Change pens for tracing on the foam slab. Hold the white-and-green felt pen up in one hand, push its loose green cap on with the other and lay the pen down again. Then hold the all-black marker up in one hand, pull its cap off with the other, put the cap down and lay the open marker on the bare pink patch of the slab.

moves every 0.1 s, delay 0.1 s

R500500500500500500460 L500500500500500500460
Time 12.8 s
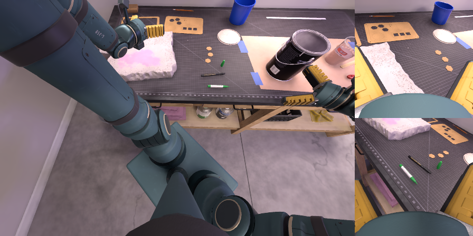C569 R601584315428522566557466575087e596523229 L473578384551519584586497449087e458506287

R498503505498500499460 L506504498499502502460
R495507514496501498460 L516509495498505505460
R491512525494502497460 L527515492496509507500
R488515533492503496500 L535520489495512510500
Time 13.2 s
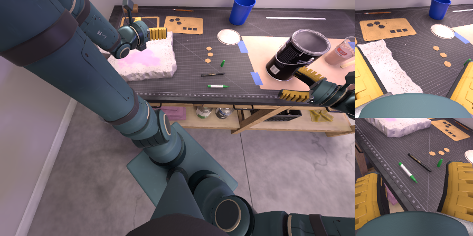C569 R599586319429526565557468575053e596523230 L477580382554523581583500445085e458506288

R486518538490504496500 L539523487494514511460
R485518539489504496500 L540523487494514512480
R485518539489504495500 L540522487494514512500
R486519539489504495500 L540522487494514512500
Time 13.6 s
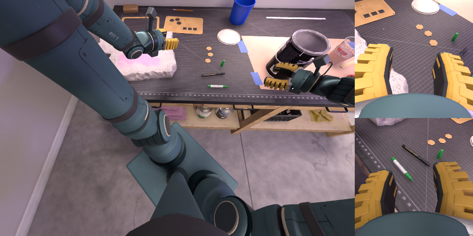C569 R593594334434539564559475577045e594525241 L494590377563538567571507430049e458506290

R485519540489504495500 L541523486494515511500
R485519539489504495500 L540523487494514511500
R485519539489504495500 L539523487494514512500
R485519539490504495500 L540523486494514512500
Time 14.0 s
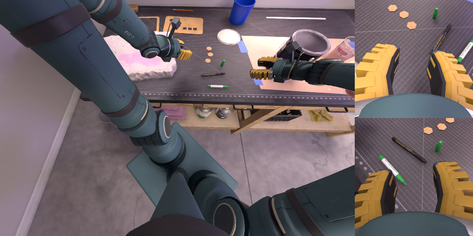C569 R587602351440554559562484577045e590529254 L511599371568554550553511416036e458507296

R486519539490504495500 L540523487494514512500
R486520539490504495500 L541523486494514512500
R486520538490504495500 L540523487494514511500
R486519536491504496500 L539523487494513511500
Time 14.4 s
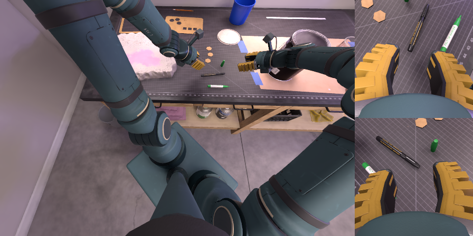C569 R581610367447566553565491576045e582536270 L528609366565570531533511406036e460510308

R487518534492503496500 L538522488495512510500
R489517531493503496500 L536521488495511509500
R490516528493503497500 L533520488495510509500
R489518529494503497500 L536522487495511509500
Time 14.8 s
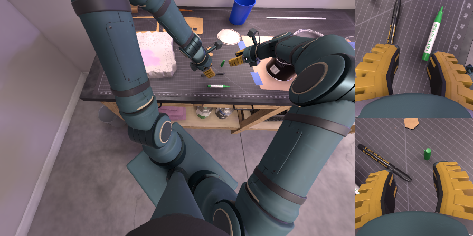C569 R576617381453575547568496574045e573546284 L543618361558580514515506401036e468514321

R489521532494502497500 L541525486495512510500
R490519528495502497500 L536523488496510509500
R492514520496501498500 L528517490497507506500
R495506510498501499500 L515509494499503503500
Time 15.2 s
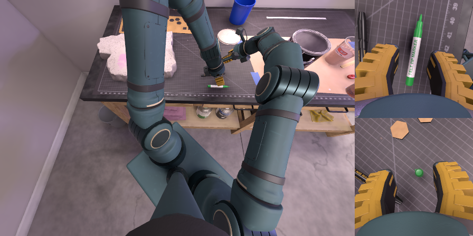C569 R571625393458581542570500572045e566562294 L558628356548588501500501400036e488518327

hold
hold
hold
R501508500 L500508499
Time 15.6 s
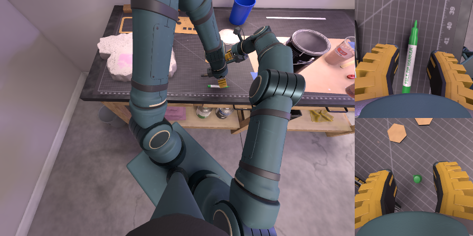C569 R570626395458581541570500571045e565568297 L561629355547588500498501400036e494519328

R502516500 L501516500499501500500
R502522501 L501523501
R501522501 L501523502
R500519500 L500519500
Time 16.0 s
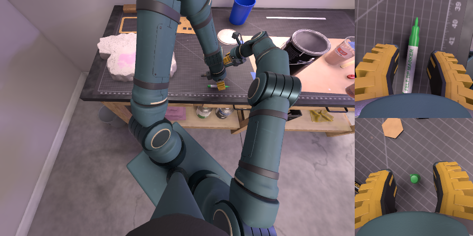C569 R571633395458581541570500571045e566570297 L561636355547588498497499400036e495523333

R501513500 L500513500
R501506500 L500506500
hold
hold
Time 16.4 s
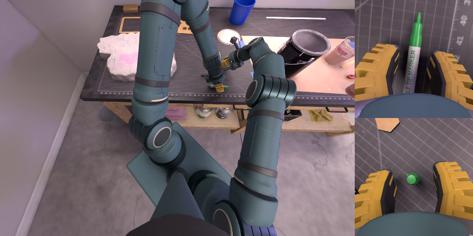C569 R571638395458581541570500571045e567574298 L561641355547588498497500400036e496527338

hold
R500500500500500500463 L500501500500500500472
hold
hold
hold
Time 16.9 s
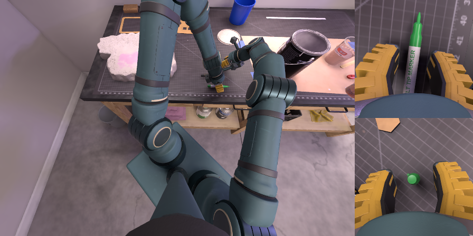C569 R571638395458581541570500571043e567574298 L561641356547588499497500400028e496527338

hold
hold
R500499500 L500499500
R500487499 L500490500500500499500
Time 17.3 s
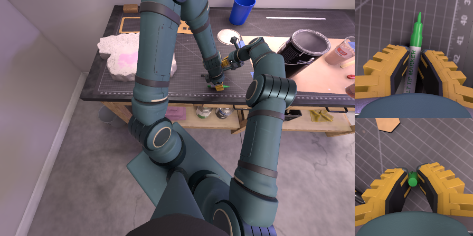C569 R571638395458581541570500571010e567574298 L561641355547588498497500400012e496527338

R501473497501500502500 L501479501500501497500
R505464487504500506500e507466489 L501473503498504493500
R511465477506500512500 L501474506497507489500
R515471470507500516500 L500479509497509487500
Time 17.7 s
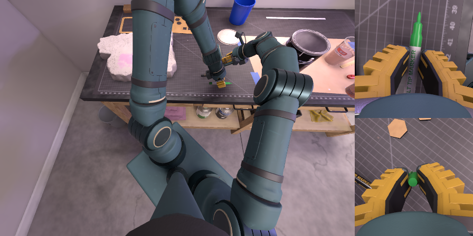C569 R572627392454577544570502571010e568566296 L562633356552585495493499400012e492524336

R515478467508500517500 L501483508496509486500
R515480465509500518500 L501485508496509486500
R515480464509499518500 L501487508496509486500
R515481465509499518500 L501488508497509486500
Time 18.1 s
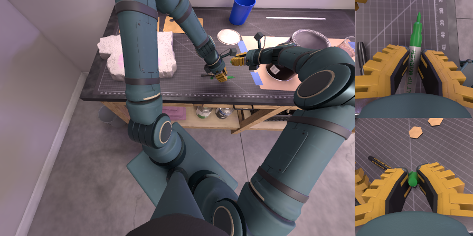C569 R579617378437558552569510572010e581552283 L562625360567573484480496402012e480527340

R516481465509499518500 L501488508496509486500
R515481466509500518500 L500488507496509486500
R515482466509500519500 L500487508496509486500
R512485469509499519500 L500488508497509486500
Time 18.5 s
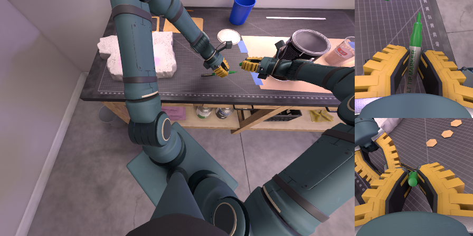C569 R585609363426533558565517574010e594547270 L562620363577557471467497406012e474532345

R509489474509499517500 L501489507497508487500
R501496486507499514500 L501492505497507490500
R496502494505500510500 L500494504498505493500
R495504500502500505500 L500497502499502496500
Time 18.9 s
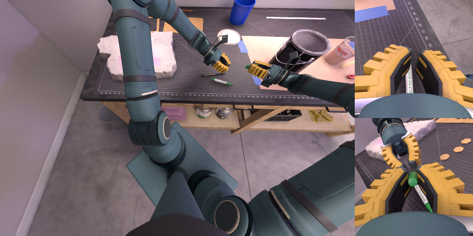C569 R587605355420509560560523576010e603549262 L562616365581543460456500410008e471537349

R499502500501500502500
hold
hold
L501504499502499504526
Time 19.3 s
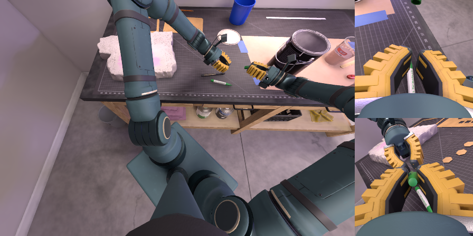C569 R586606355420506560560524577010e605551262 L562615366582541459455500411008e471538350

L502507498503499508500
L504510496505498513500
L504513496507497516500
L504513495507497517500
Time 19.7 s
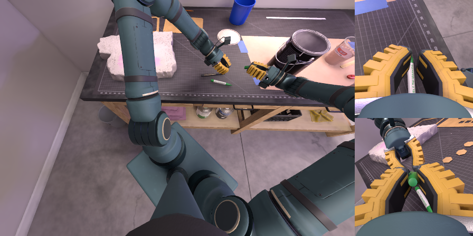C569 R586606355420506560560524577010e605551262 L563619365576553463457499410017e474536348

L504513496507497517500
L504513496507496517500
L504514496508496517500
L503513496508497517500
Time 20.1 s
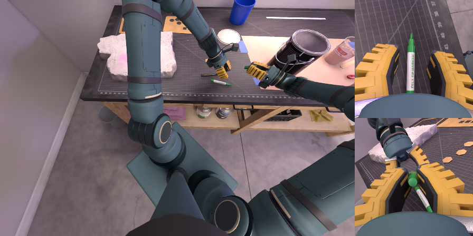C569 R586606355420506560560524577010e605551262 L565625363562574473462498407035e482531343

L503512496507497516500
L503509497506497513500
L502507498504498509500
L501504499502499505500
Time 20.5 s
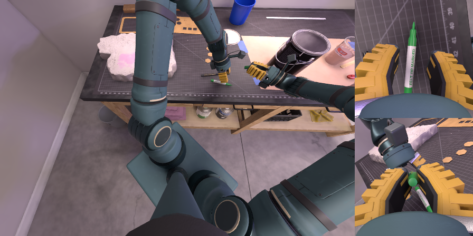C569 R586606355420506560560524577010e604551262 L566629361547587483466500406035e493527338

hold
L500500500
hold
L500501500
L500508500500499500500
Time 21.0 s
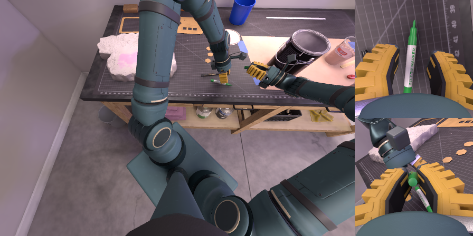C569 R586606355420506560560524577010e605551262 L566630361544588484467500406035e496526337

L501515500500498500500
L501521500500498500500
L501523500500498500500
L500519500500498500500
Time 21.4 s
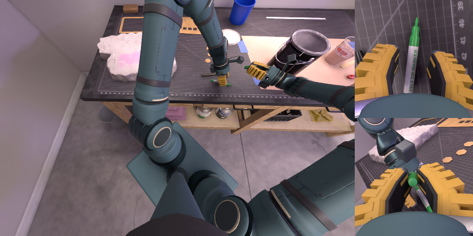C569 R586606355420506560560524577010e604551262 L566637361544588485469500405035e497529339

L500513500
hold
L500502500
hold
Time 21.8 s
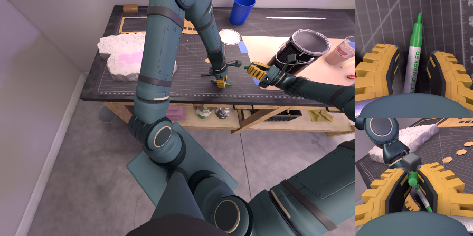C569 R586606355420506560560524577010e605551262 L567641361545588486471500404035e499532342

hold
L500501500500500500490
L500501500500500500490
L500501500500500500490
hold
L500501499500500500479
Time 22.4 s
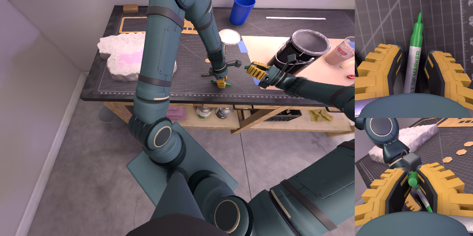C569 R586606355420506560560524577010e605551262 L567641362545588486471500404028e499532342

hold
L500501500
hold
R500500501 L500495501500500499500
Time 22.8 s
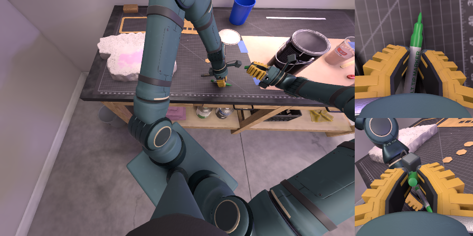C569 R586606355420506560560524577010e605551262 L566641361545588486471500404012e499532342

R501500501 L500484501499501498497
R501500502501500499500 L500474502497502495506
R502499502 L500471505495504490500
R502500503501501499500 L500474508494506487500
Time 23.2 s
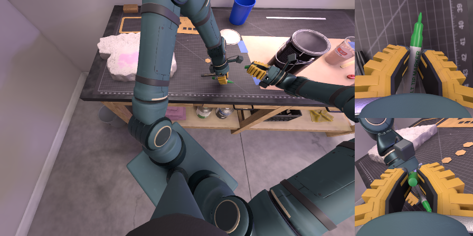C569 R587606355420506560560523577010e604551263 L566634362549586483469499405012e495530341

R502501503502501499500 L500479509493506485500e470511515
R503500503502501499500 L500483508493506484500e473514516
R503500503502501499500 L499485509492506484500e477516516
R502500503 L500486508493506485500
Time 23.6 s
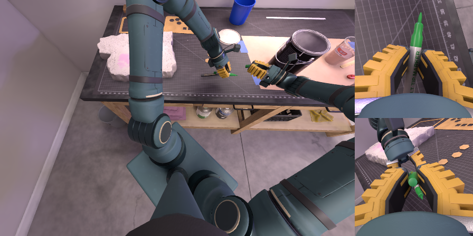C569 R588606356421506561561520577010e605552263 L566625365564572471460498408012e484533345

R503500503501501500500 L500486508493506485500
R503500502501501500500 L500486508493506484500
R502500501501501499500 L499486508493506485500
R501500501501501499500 L500488507494505487500
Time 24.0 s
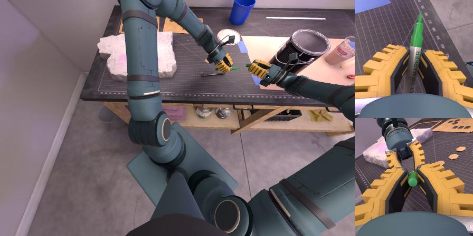C569 R589606357422505562562519576010e605552263 L566619369574553459452499412012e477539351

R501500501 L500490505495504490500
R501500501501500500500 L500495503497503494500
hold
R500500500 L500500500500500499500
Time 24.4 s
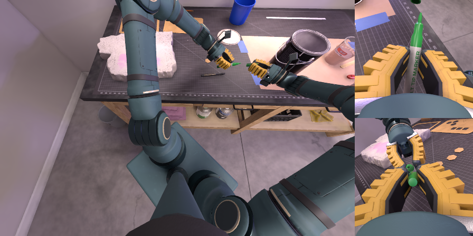C569 R589606358422505563563517576010e605553263 L566616371578541452447500415012e475544354

hold
hold
R495497501498500497500e492491502
R489495503496500494500
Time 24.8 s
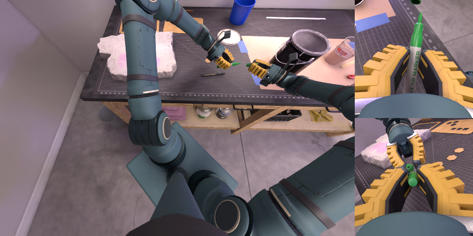C569 R589606358422505563563517576010e605553263 L566616371578540452448500415012e474544354

R484492504495500493500
R485494504495500493500
R487500505497500495500
R489506506
